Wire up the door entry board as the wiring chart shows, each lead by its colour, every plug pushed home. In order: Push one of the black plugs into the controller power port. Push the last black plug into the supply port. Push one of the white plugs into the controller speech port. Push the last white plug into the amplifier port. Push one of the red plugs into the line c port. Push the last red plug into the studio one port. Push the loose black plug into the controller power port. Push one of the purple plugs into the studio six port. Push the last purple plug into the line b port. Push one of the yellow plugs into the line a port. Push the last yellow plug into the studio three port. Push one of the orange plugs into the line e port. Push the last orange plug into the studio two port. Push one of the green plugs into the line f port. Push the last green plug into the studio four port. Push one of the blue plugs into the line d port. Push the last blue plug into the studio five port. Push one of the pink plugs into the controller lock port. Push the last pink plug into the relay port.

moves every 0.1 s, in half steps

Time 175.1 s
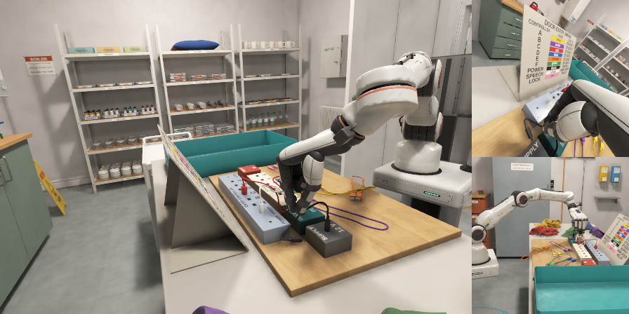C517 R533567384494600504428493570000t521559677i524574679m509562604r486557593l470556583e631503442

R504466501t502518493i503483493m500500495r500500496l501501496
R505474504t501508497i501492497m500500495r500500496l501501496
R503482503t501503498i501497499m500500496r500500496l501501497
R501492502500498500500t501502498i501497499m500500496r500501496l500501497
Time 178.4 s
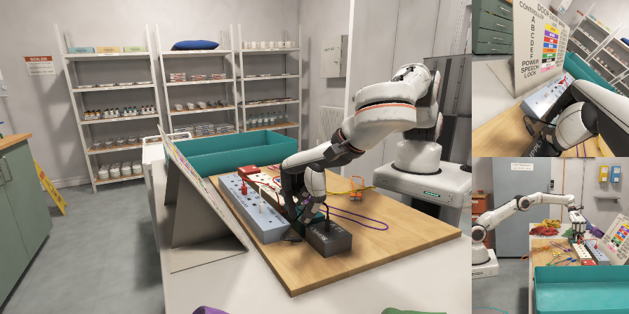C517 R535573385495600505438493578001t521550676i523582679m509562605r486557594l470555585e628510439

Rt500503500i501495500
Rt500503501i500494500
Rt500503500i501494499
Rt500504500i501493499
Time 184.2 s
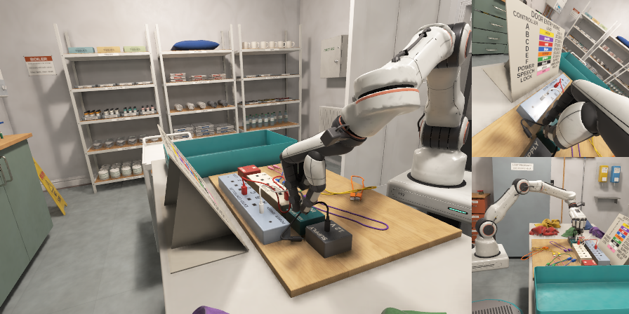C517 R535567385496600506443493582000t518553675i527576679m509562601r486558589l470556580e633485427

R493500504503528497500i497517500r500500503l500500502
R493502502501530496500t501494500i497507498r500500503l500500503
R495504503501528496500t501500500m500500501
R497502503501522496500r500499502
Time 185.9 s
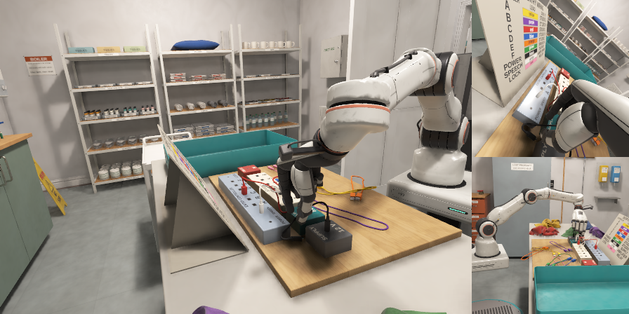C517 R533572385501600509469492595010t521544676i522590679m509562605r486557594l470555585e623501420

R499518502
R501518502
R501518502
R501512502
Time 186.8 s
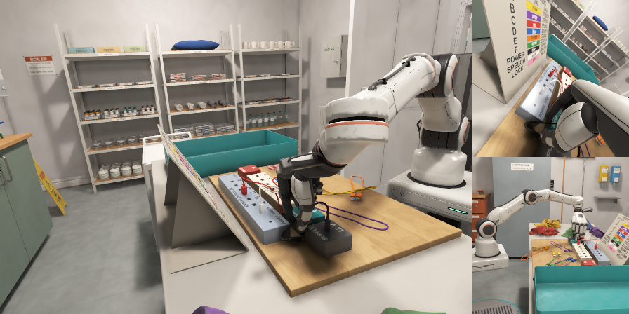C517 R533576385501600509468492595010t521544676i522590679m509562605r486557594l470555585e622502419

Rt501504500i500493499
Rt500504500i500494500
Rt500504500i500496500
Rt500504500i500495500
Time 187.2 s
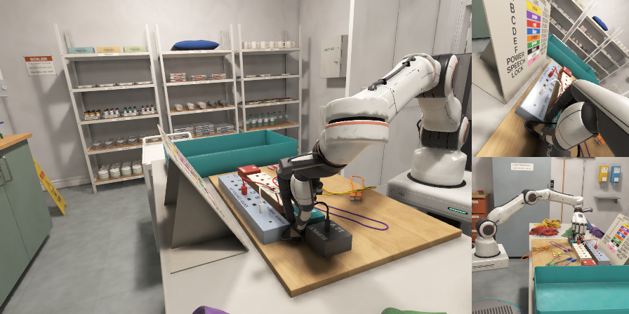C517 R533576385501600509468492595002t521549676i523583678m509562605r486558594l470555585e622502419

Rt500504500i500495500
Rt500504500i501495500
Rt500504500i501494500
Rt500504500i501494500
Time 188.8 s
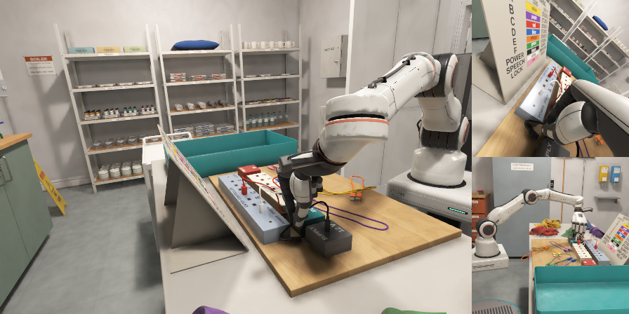C517 R533576385502600509468492595000t522555677i524571678m509562595r486558585l470557577e622502419

R502474501499498502500m500500496r499501496l500501497
R503472503499496504500m500501496l500501497
R504472501499496504500r499502498l500501498
R504472501499496504500m500502498r500502498
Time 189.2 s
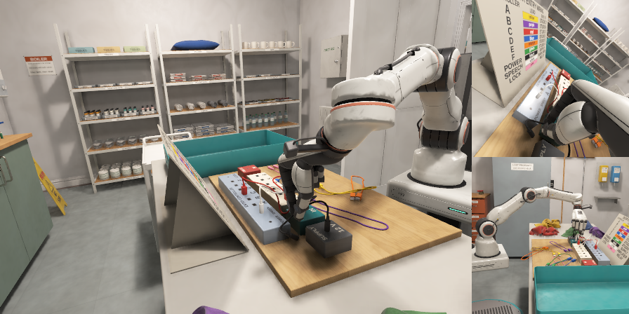C517 R533570385499600508467492594000t522555677i524571678m509563590r486559580l469559573e624498420

R504480501
R504486501r500501499
R502492501499500502500
hold
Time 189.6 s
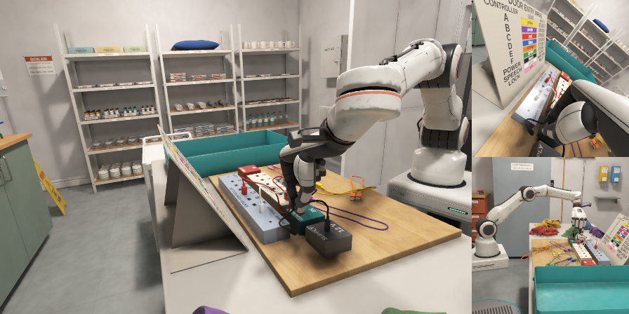C517 R533567384498600508466492594000t522555677i524571678m509564589r486561579l469559572e626496421

R501498502
hold
hold
hold
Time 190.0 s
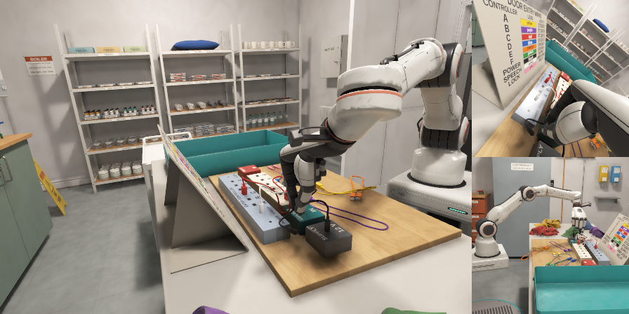C517 R534567384497600508466492594000t522555677i524571678m509564589r486561579l469559572e626496421

R503488503498496499500
R503476503498492501500
R505462504496490505500
R508454502496486505500
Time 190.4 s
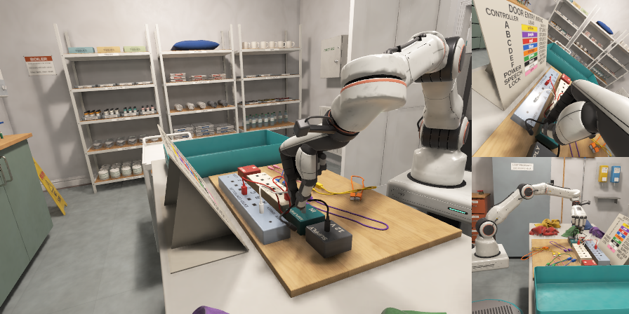C517 R534562385496600506461493592000t522555677i524571678m509564589r486561579l469559572e629491424

R510450503496480507500
R510448503496474507500
R511450505493470508500
R513452506493464508500
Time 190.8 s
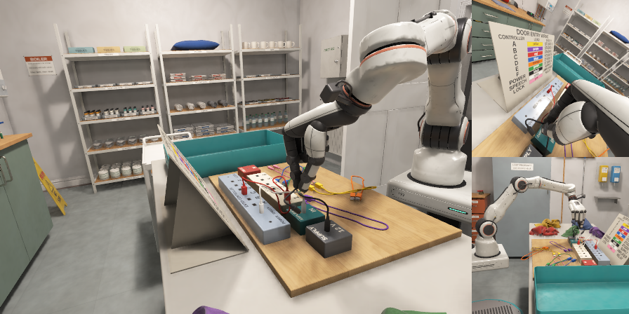C517 R535552385490599501445493583000t522555677i524571678m509564589r486561579l469559572e638480432

R515454507491460508500
R515454507489458509500
R519460508489456509500
R525466508490452505500
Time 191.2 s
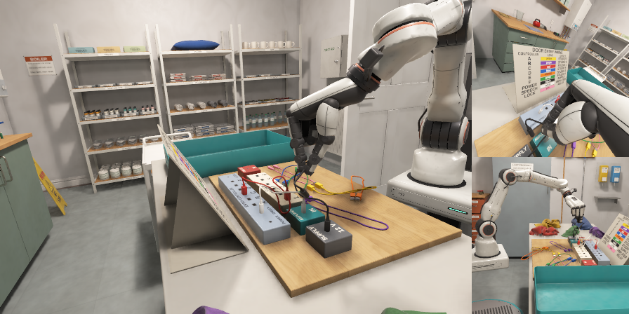C517 R538543385485598490421494561000t522555677i524571678m509564589r486561579l469559572e651468446

R531478509491450503500
R534488511491450501500
R538494512492450500500
R538496512492452500500
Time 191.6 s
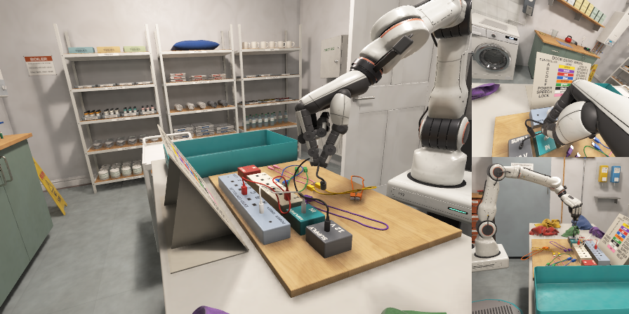C517 R546540386490598480404496527000t522555677i524571678m509564589r486561579l469559572e664462459

R536498511492454500500
R532498512492458500500
R528498513494462500500
R524498511493466502500
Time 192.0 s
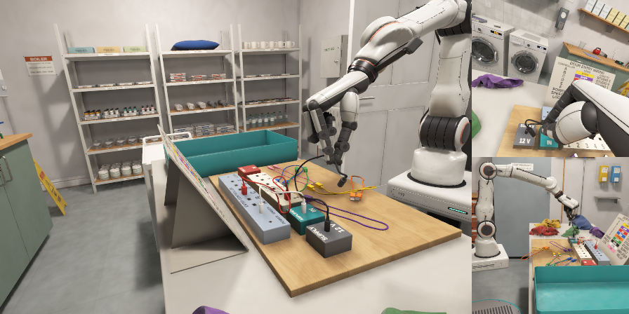C517 R553540387498596474400496495000t522555677i524571678m509564589r486561579l469559572e672461467

R520500508496470501500
R517502505496472499500
R516506501496472499500
R515512500498472499500
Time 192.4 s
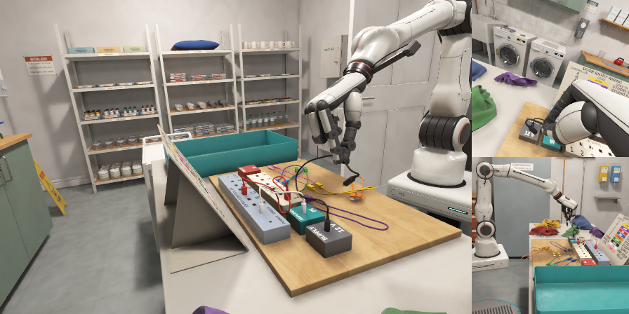C517 R558541388503596471404495473000t522555677i524571678m509564589r486561579l469559572e674461469

R515518498498470499500
R514520496499468498500
R514522496499466498500
R517522493499464498500
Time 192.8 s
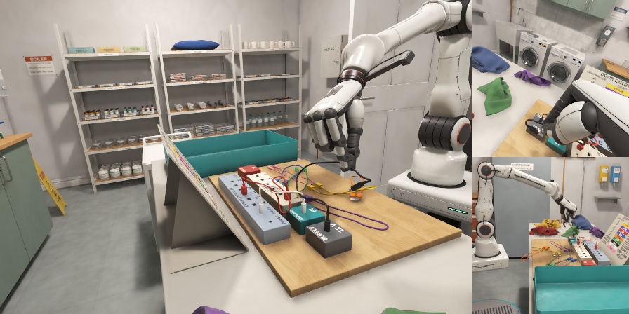C517 R562545387510596473413495450000t522555677i524571678m509564589r486561579l469559572e671461468

R519526491497462497500
R520526489497458497500
R520530489496456499500
R520532489496456499500
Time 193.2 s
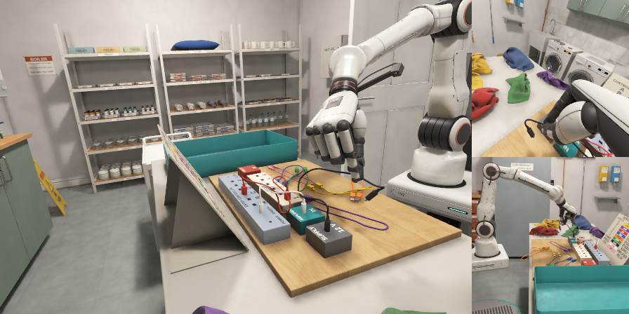C517 R566551384519595476433495426000t522555677i524571678m509564589r486561579l469559572e664462465

R521536487498460499500
R517538486498466499500
R514542488498474499500
R512544489500480500500
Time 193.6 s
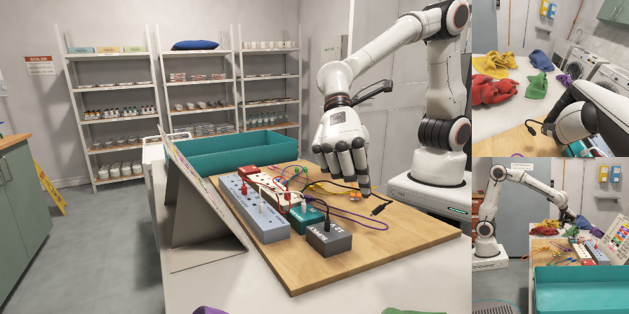C517 R570558382523595481453494412000t523555677i524571678m509564589r486561579l469559572e655464461

R512544489499484502500
R509540492499490502500
R507536496499494502500
R505532497
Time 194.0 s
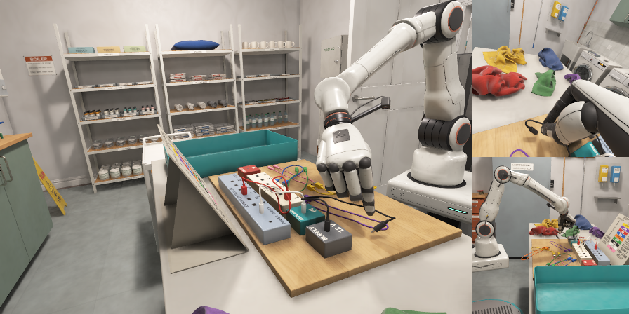C517 R572569380524596483463493407000t523555677i524571678m509564589r486561579l469559572e650466459

R504528499501498502500
R502522501
R502516501
R501510502
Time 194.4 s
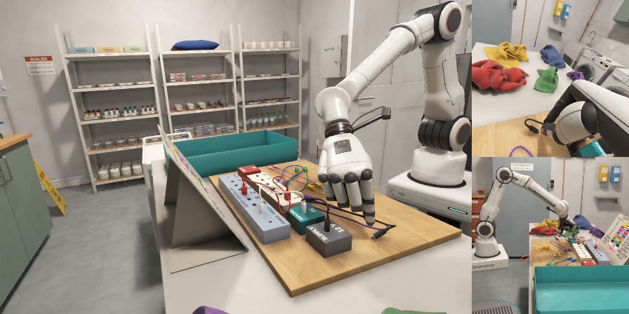C517 R572574379523596484464494407000t523555677i524571678m509564589r486561579l469559572e648467458

Rt499509496i501493497m500499504r500499502l501499502
Rt499498498i499510501m500497510r500498505l501499505
Rt499491499i499509499m500499509r500497511l502496508
Rt499491500i498519500m500499511r500498507l501497509
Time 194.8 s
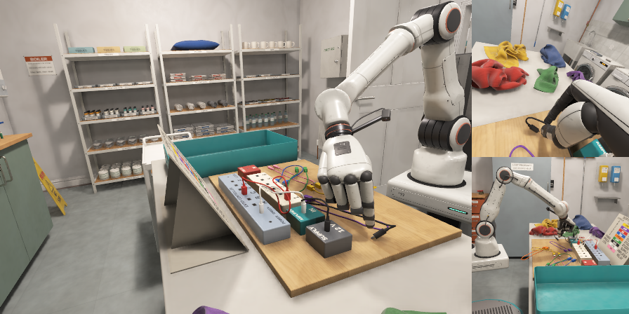C517 R572575379523596484464493407000t522552676i523577678m509562598r486558586l470557577e647467458

Rt499492501i498514500
Rt500497501i499507501r500500503l500500504
Rm500500502
R502496501t500501500r500500503
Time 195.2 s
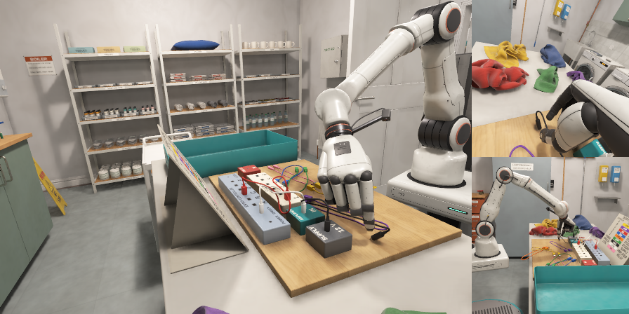C517 R572575379523596484464493407010t521544677i522589678m509561605r486557592l470555584e647467458

R502488501r500500502
R502478501
R499468502
R499464502
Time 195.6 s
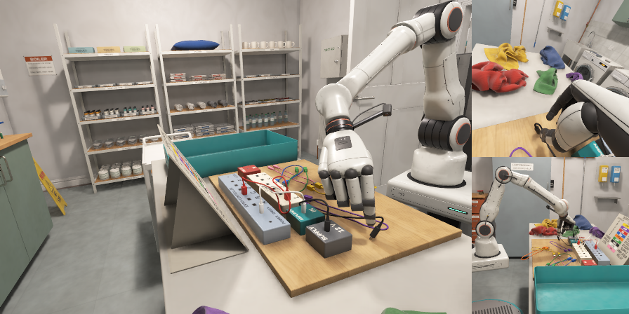C517 R572571379523596484464493407009t521545677i522589678m509561606r486557593l470555585e649466458

R501468502
R502478501
R502488501
hold
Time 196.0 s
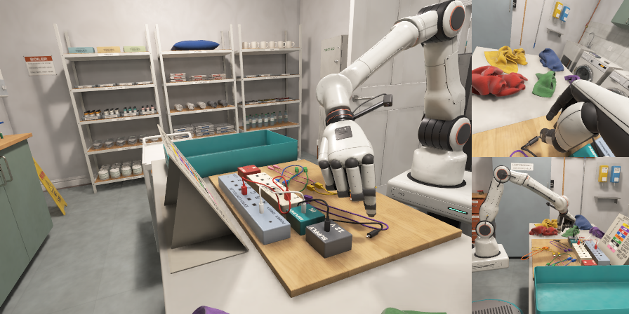C517 R572566379523596484464493407009t521545677i522588678m509561606r486557593l470555585e651465459

hold
hold
R500484500
R500466500
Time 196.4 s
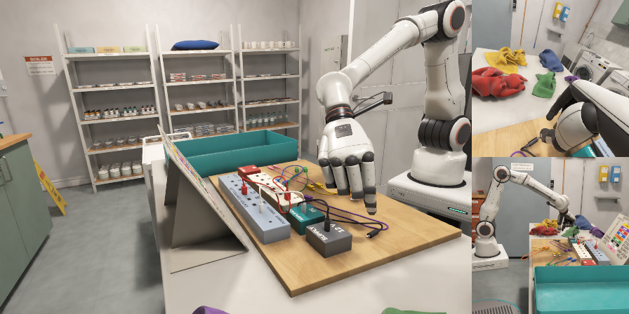C517 R572565379523596484464493407009t521545677i522588678m509561606r486557593l470555585e651465459

R501456502
R501456502
R501462502
R502470501
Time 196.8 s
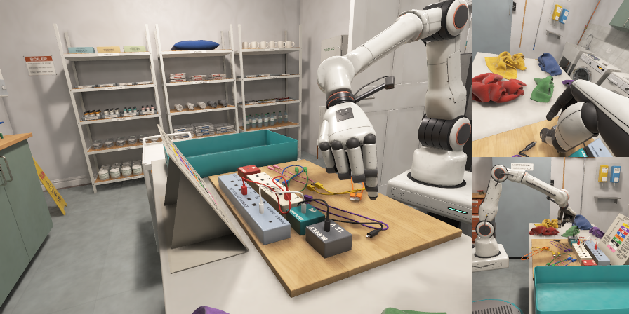C517 R572555379523596484464493407009t521545677i522588678m509561606r486557593l470555585e654464461

R502484501
hold
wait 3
Rt500498500i499503501
Rt499486502i498517503
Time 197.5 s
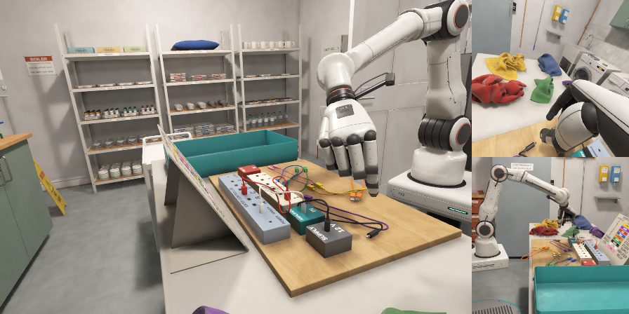C517 R572554379523596484464493407009t521544677i522589679m509561606r486557593l470555585e655464461

Rt499465503i498538502
Rt500450500i499545499
Rt502460497i501539495
Rt501475495i502521495
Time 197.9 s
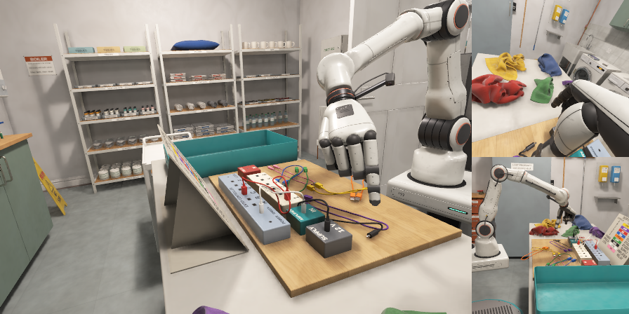C517 R572554379523596484464493407076t521501679i520634680m509562606r486557593l470555585e655464461

hold
hold
hold
R502498499498510501500t500509501i500499500
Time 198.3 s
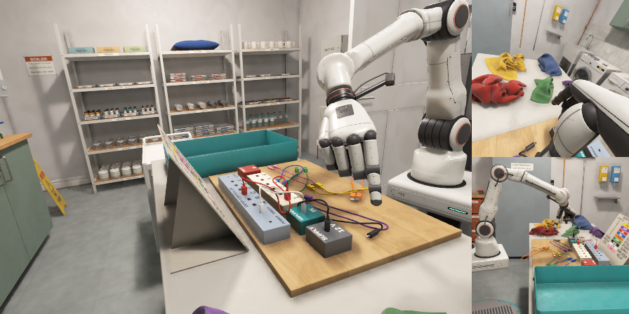C517 R572554379523596484464493407096t521485675i522642678m509562606r486557593l470555585e655464461

R503498497493520502500t500515502i500493500
R506500495491530503500t500516501i500493499
R504500493490538505500t500512500i500493499
R506500494488546505500t500511500i500492499
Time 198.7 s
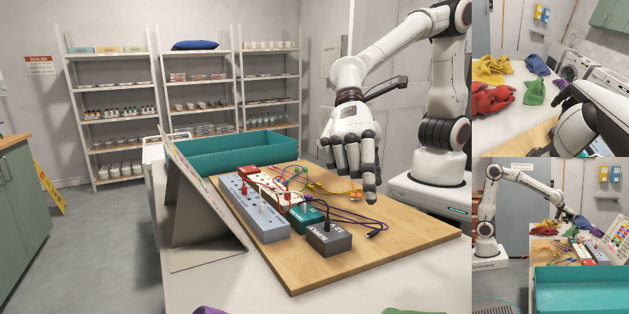C517 R572554378518595476448489415074t522501677i522633678m509562606r486557593l470555585e663462464

R506500494484550504500t500512500i500488500
R507502496484552504500t500511500i500489500
R507504498484552504500t500510500i500488500
R506506500485550502500t500508496i499488493
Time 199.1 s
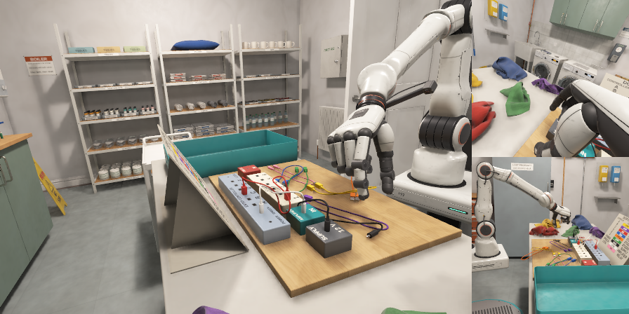C517 R573555375505592461421480442054t522516677i522620678m509562606r486557593l470555585e675461469

R508508502486550498500t500509489i500488487
R508508502488548498500t501510482i502489480
R510508503489546496500t500505488i502490486
R509512505489546495500t501503491i502490493
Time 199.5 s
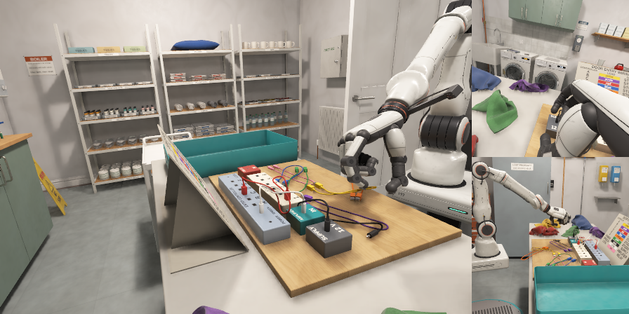C517 R573557375489587452404478482030t522530660i523600658m509562606r486557593l470555585e681461473

R509512505492546493500t501507494i501490499
R511514504492546491500t502512496i502489500
R511518504492546491500t501510498i500495500
R513518506495546490500i500496500
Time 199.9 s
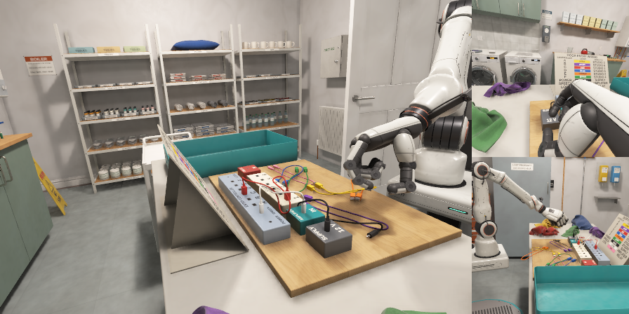C517 R574559376477584451403483518013t524540655i525588657m509561606r486557593l470555585e679461473

R513518504495548490500t500506500
R516518503495548490500t500497499i500498499m500500499
R518520503497548491500t500498500i500499500m499500500
R520520504497548491500t500503500i500499500
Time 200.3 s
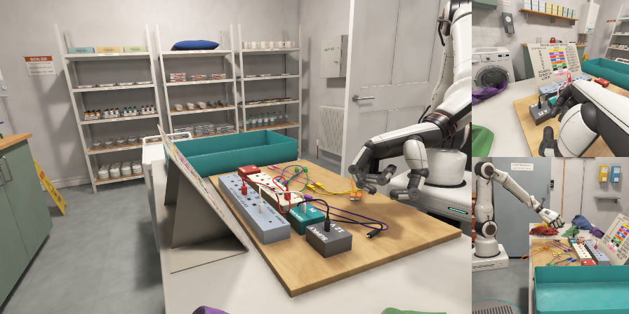C517 R577563378465584458416492553012t524541654i525587657m509561605r486557593l470555585e674461466

R520522504499550491500t500503499i500498499
R520524502498548493500t500502500i500499500
R521528500500544494500t500501500i500499500
R519532500501538496500t501504499i501496498m500501498r500500498l500501498
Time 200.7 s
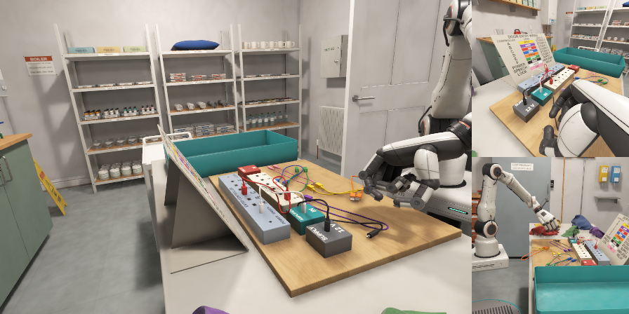C517 R581569379456585471440497580008t524544654i525586657m508561605r486557593l470555585e669463453

R513536500501530498500t500501500i500500499m500501500r500500501l500501500
R506540500501522498500t500501500i500499500r500500501
R502540499501512498500t500501501i499502501l500499501
R500532500501506498500m500500501
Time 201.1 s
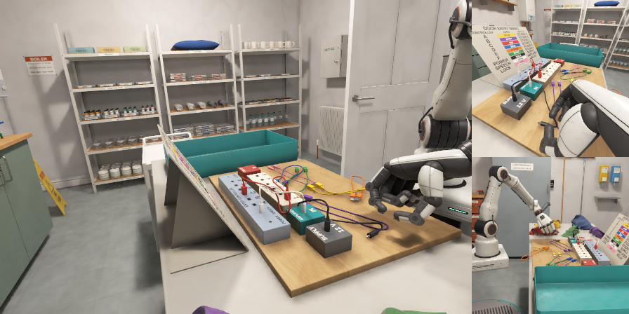C517 R583577379452585479455497589006t524546654i525586656m509562605r486557594l470556585e665466442

R499522502
R498512501
hold
Ri501500500
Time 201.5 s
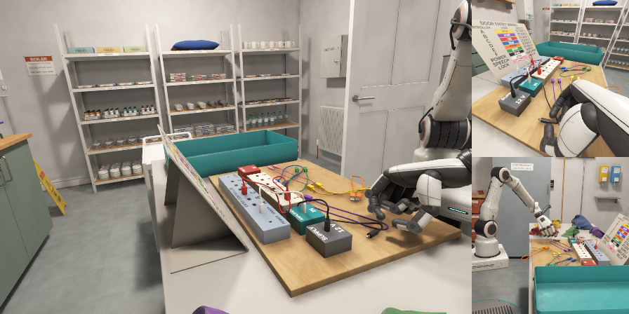C517 R583581379453586480456497590005t525547655i525586657m509562605r486557594l469555585e664467440

hold
hold
R494506506i499500500
R486514510
R479522513
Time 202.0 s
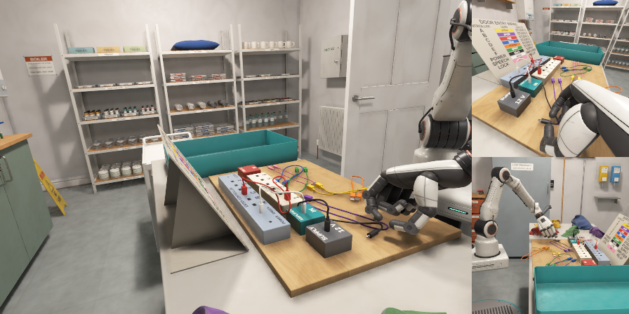C517 R581582380453586480456497590005t525547655i525587657m509562605r486557594l469555585e663467439

R477526514
R484528512
R493526508
R499520504
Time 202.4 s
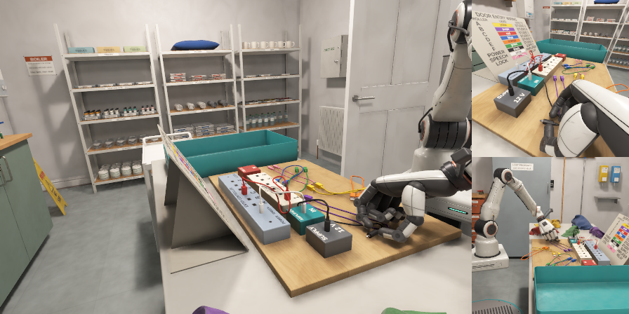C517 R578588382453586480456497590005t525547655i525587657m509562605r486557594l469555585e661469437

R499514502
R499506502i500499500
R499506502
Rt499499501
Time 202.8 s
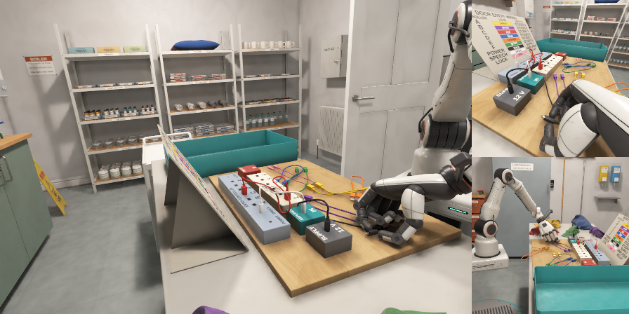C517 R578590382453586479456497590005t525548654i525587657m509562605r486557594l469555585e660469436

Rt499503501i500495500
hold
Ri500495500
Rt499503500i500501499
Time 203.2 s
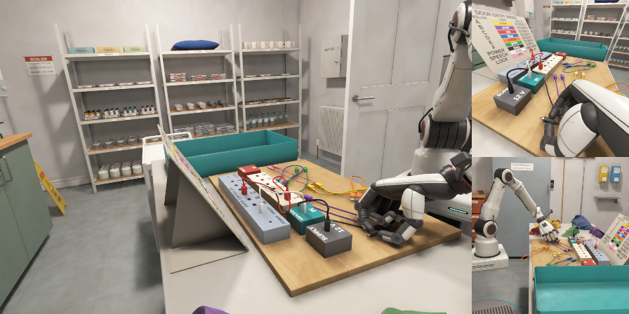C517 R578590382453586479456498590002t525549654i525583657m509562605r486557594l469555585e660469436

R499506504t499503500
Rt499504500
hold
Rt499504500
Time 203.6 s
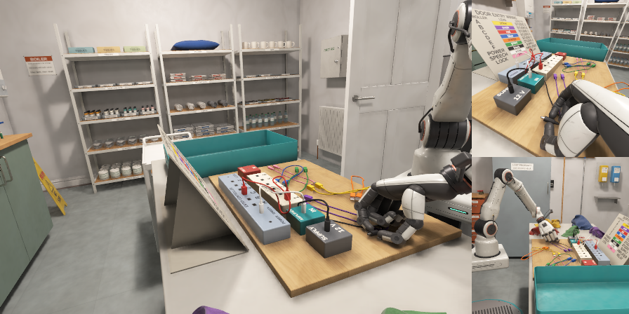C517 R578590382453586479456498590001t525550654i525584656m509562606r486557594l469555585e660469436

hold
Rt499504500
hold
hold
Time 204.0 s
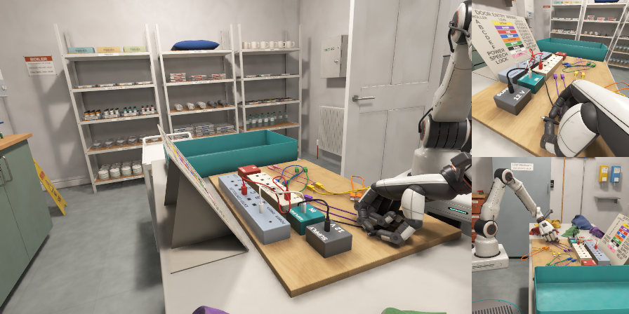C517 R578590382453586479456498590000t526552654i525584656m509562606r486557594l469555585e660469436

Rt499503500
hold
hold
Rt499503500
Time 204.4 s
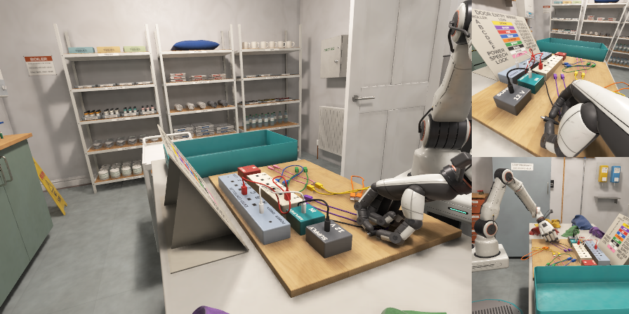C517 R578590382453586479456498590000t526553654i525585656m509562606r486557594l469555585e660469436

hold
Rt499498500
Rt499505497i501494497m500500498r500500498l501501498
Rt501514493i503486493m500499495r500500496l501501496
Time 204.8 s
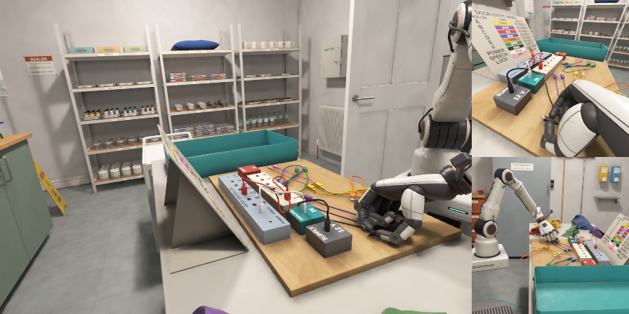C517 R578590382453586479456497590000t526553654i525584656m509562606r486557594l469555585e660469436

Rt502522489i504480489r500500496
Rm500500495r500500496l501501496
R501498504m500500495r500500496l501501496
R501490504m500500496r500500496
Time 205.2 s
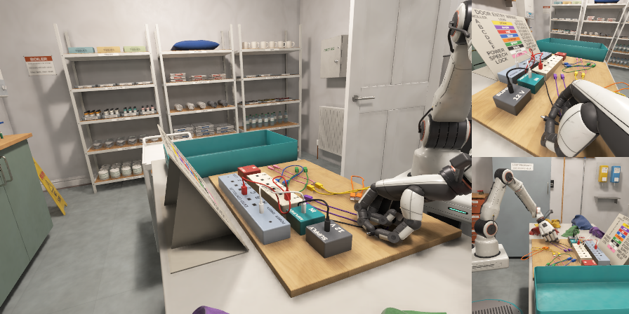C517 R578590382453586480456497590000t526556653i526581654m509562598r486557588l470557579e660470436

R499480502i503483491m500500496r500501496l500501497
R500470500t501515493i502486494m500500496r499501496l500501497
R499468502t501511495i502490496m500500496r499501496l500501497
R499474502t500508496i501492497m500500496r500501496l500501497
